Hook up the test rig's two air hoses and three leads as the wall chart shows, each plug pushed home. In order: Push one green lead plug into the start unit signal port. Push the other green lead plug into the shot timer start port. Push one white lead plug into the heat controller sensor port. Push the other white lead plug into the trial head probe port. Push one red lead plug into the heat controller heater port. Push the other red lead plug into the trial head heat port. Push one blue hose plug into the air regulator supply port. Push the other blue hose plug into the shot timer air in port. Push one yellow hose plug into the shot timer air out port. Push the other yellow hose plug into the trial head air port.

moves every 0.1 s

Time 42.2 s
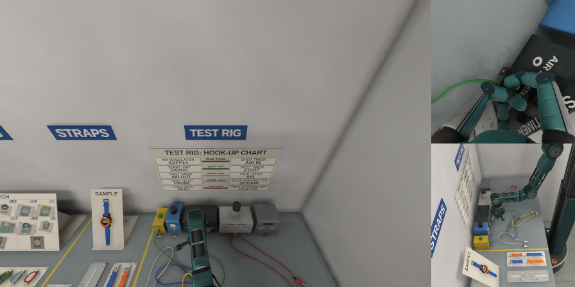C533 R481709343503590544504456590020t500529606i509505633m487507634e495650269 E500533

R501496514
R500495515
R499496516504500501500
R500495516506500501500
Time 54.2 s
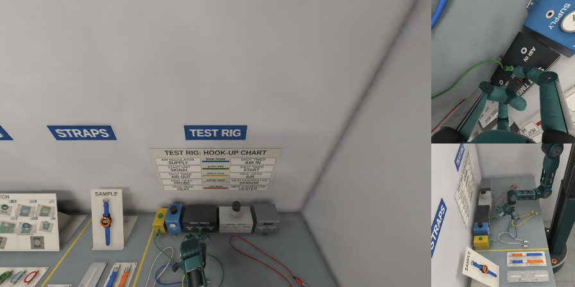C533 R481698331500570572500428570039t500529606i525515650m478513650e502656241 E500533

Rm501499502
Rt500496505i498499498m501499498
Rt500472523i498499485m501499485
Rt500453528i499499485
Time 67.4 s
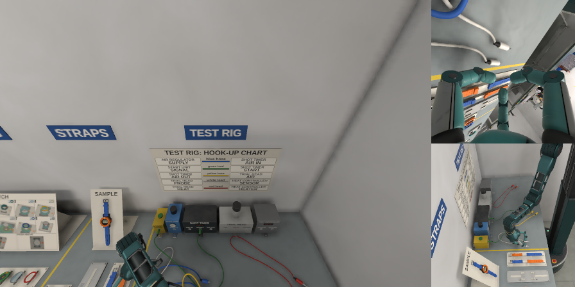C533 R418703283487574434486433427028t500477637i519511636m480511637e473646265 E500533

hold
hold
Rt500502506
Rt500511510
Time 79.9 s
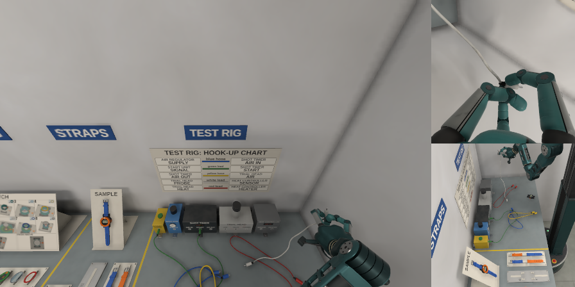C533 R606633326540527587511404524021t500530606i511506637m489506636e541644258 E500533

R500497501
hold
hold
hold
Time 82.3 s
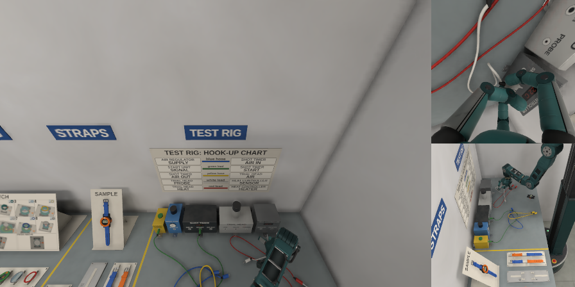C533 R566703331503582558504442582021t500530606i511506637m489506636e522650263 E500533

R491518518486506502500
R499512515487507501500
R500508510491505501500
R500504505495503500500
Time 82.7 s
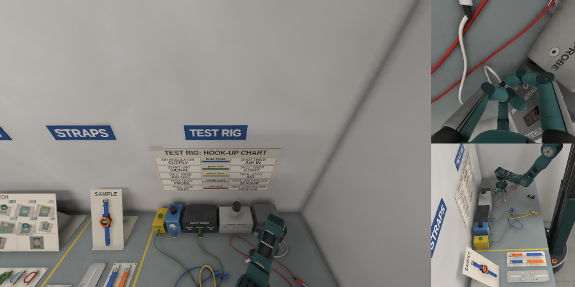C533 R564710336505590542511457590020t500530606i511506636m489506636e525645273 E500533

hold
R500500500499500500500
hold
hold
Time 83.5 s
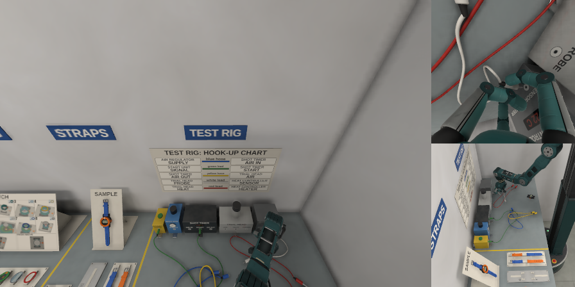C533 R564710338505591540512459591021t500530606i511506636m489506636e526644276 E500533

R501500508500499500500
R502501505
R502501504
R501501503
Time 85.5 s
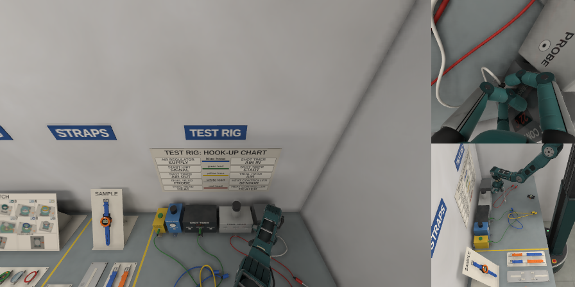C533 R564709344503592539509460591020t500530606i511506636m489507636e529639283 E500533

R502495511504500499500
R502496511504500499500
R501496512504499499500t500500499
R501496512504499500500
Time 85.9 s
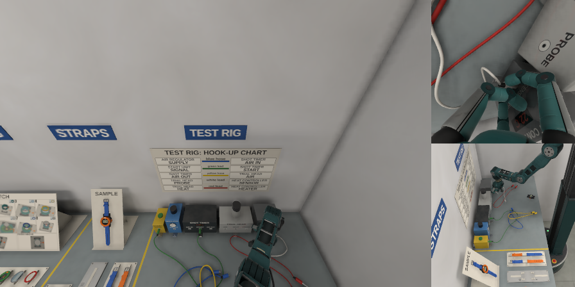C533 R564709345504591542509458590020t500530606i511506636m488507636e529640282 E500533

R502496512504500500500
hold
hold
R502497508
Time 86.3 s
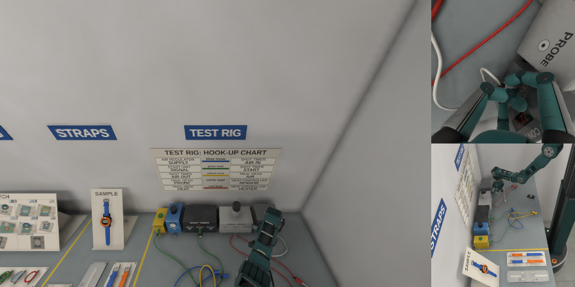C533 R564709345503590544509456589020t500530605i511506635m488507635e528641281 E500533

R502498504
R502498501
R501499499
R501499498
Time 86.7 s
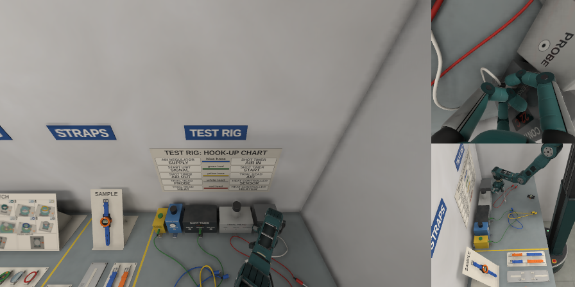C533 R564709344503589545509455589020t500530605i511506636m489507636e528642278 E500533

hold
hold
Rt500500501i503502502m497502502
Ri518510508m482510508
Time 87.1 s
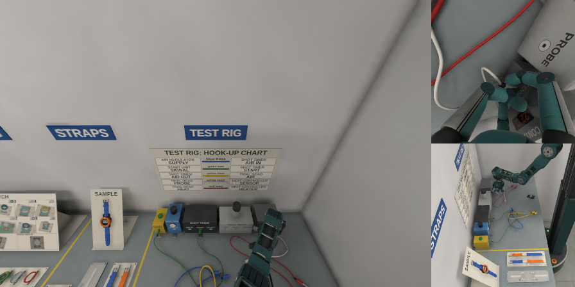C533 R564709343504589545509455589022t500530606i512507637m487507636e528642278 E500533

Ri520512510m480512510
Ri519511508
Ri505503506m498501506
Ri495497504m505497503
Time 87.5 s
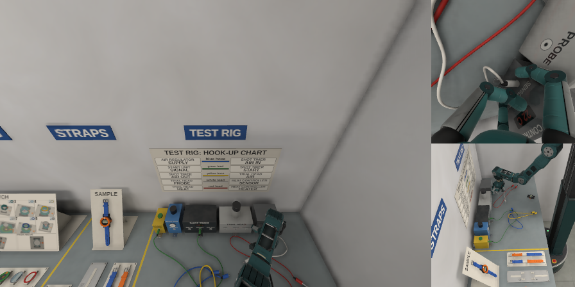C533 R564709343503589545509455589048t500530606i528516647m471517647e528642278 E500533

Ri490494503m507496502
Ri490494503m505497500
Ri489493501
hold
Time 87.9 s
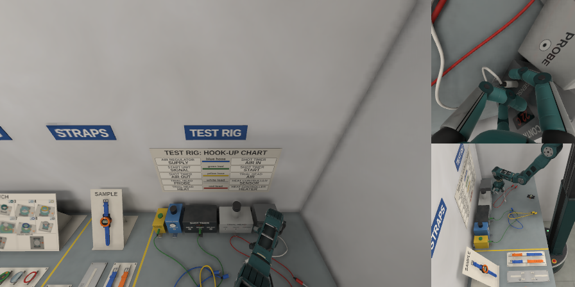C533 R564708343504589545509454589034t500530606i517510650m477513648e528642278 E500533

Ri498499498
Ri504502500m502499502
R500499499501499500500i506503502m502499503
R500493495505498500500i505503503m502499503
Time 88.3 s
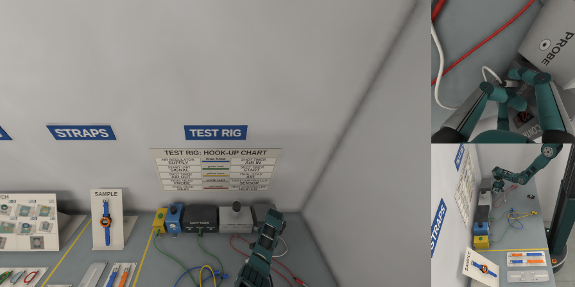C533 R564708343503589546508454588035t500530606i519511650m478513650e528642278 E500533

R500486490510497499500m502499502
R500483482514496499500
R498483477517496499500i500500501m501499501
R491484474517495499500i500500501
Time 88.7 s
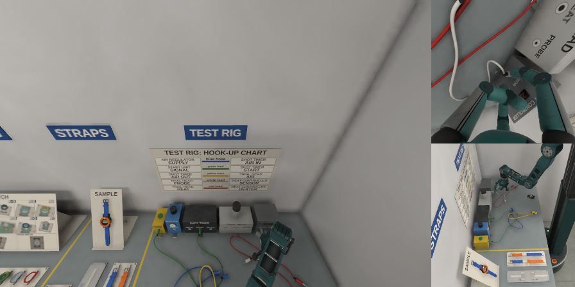C533 R564701336501577563503437577035t500530606i520512652m479512652e523649265 E500533

R482485474515496499500
R468490479509497499500
R456495486
R449498490
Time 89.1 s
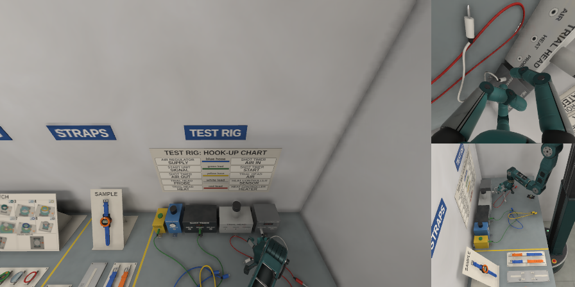C533 R550697329500570571499429570035t500530606i520512653m480512652e511655250 E500533

R449498490499500500500
R449498489
R450498489499499501500
R457499491
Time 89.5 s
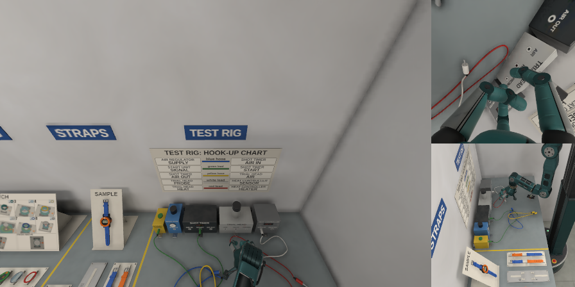C533 R529696324500572570499430572034t500530606i520512653m480512652e502656239 E500533

R466499493
R479499496
R489499498499500500500
hold
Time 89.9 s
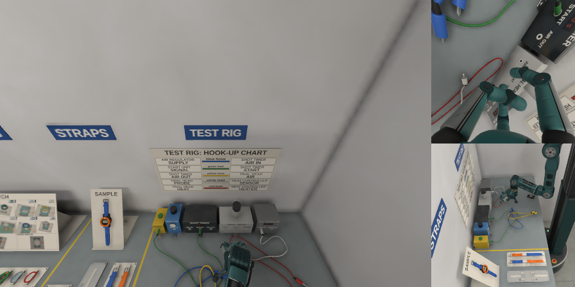C533 R521696322500572569499431572035t500530606i520512653m480512652e501656234 E500533

hold
hold
R500500500
hold
hold
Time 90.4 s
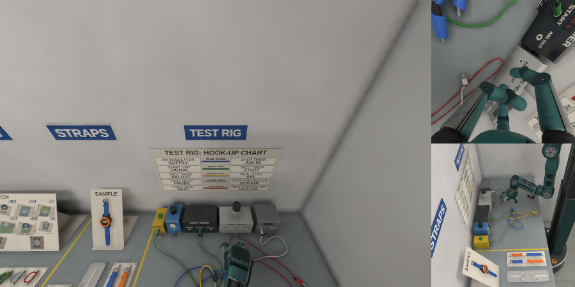C533 R521696322500572569499431572035t500530606i520512653m480512652e501656234 E500533

R503501499501495500500t500477520i500500485m500500485
R506502499501489499500t500449531
R509503498500485498500t500455526i500500487m500500487
R510503498500482497500t500469513
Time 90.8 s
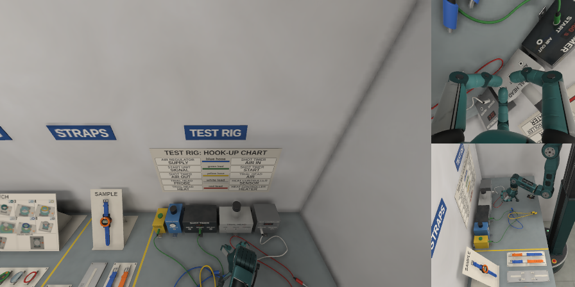C533 R524697322490572569487430571023t500485636i519511638m481511637e501656235 E500533

R511504498500481497500t500487503
R511503499501481497500
R510503499500481497500t500498500
R510503499500481497500t500500499
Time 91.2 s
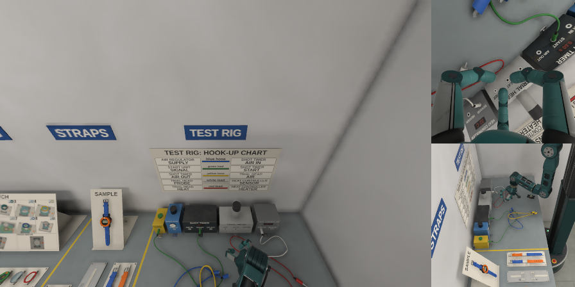C533 R528698321474572564466431564028t500477637i519511637m481511637e502656239 E500533

R510503499500481497500
R509503498500481497500
R509502499500481497500
R508502499499481497500
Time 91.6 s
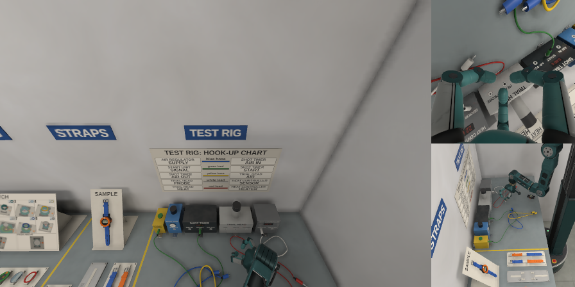C533 R531699321461573556447432551028t500477637i519511637m481511637e506656244 E500533

R508503500499482497500
R508503500499482497500
R508502499499481497500
R508502499499481498500
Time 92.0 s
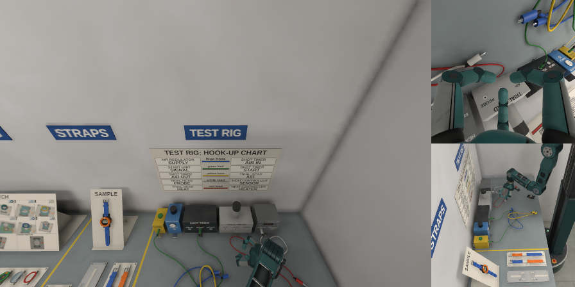C533 R534700320450575543433435536028t500477637i519511637m481511637e510655249 E500533

R508502500499481498500
R507502500499481498500
R507502500499481498500
R507502500499481498500
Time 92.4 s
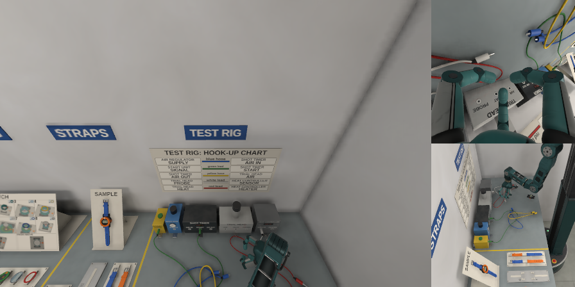C533 R536701319443577529425437520028t500477637i519511637m481511637e515654255 E500533

R507502500498481499500
R507502500498481499500
R506502500498481499500
R506502500498481499500
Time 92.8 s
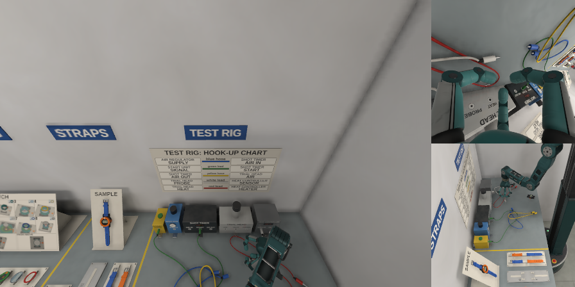C533 R539702319438578508421438497028t500477637i519511637m481511637e520651261 E500533

R506502500497481500500
R506502501497481501500
R506502501496482501500
R505501501496483502500
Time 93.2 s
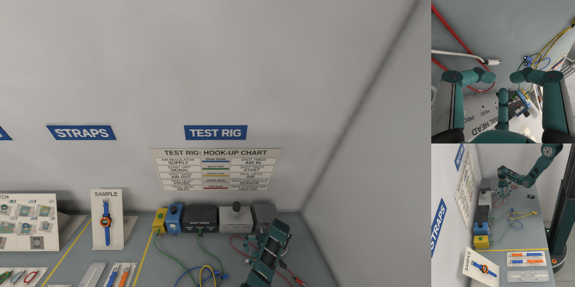C533 R542703318438577488425437480028t500477637i519511637m481511637e524648268 E500533

R504501500496485503500
R503501500496488503500
R502501500
R501500500499498500500
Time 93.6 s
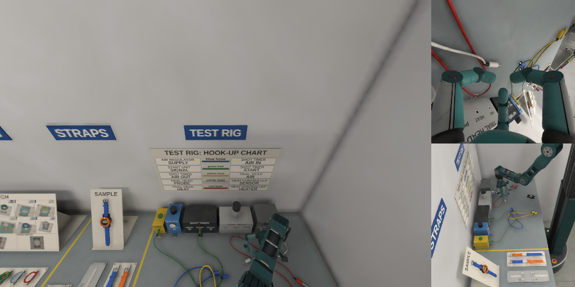C533 R543704318438574476431433473028t500477637i519511637m481511637e528644274 E500533

hold
hold
Rt500502506
Rt500512510
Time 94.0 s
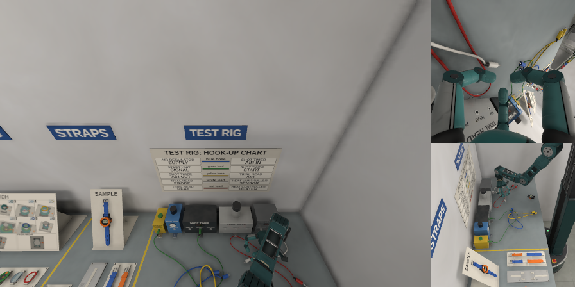C533 R543703318438574475431433473027t500478640i519511637m481511637e528644274 E500533

Rt500519502
Rt500527487
Rt500529479
Rt500526477
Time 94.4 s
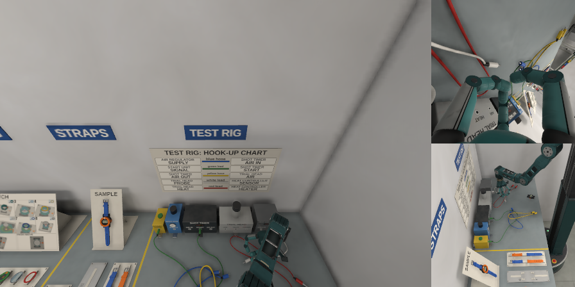C533 R543703318438574476431433473020t500510628i519511637m481511637e528644274 E500533

Rt500522477
Rt500515482
hold
hold
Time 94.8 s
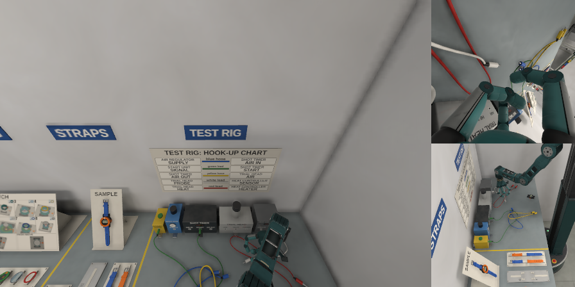C533 R543703318438574476431433473032t500529608i519511637m481511637e528644274 E500533

R500504500503496496500
R500508501505491492500
R500510500506488490500
R500510500507488489500
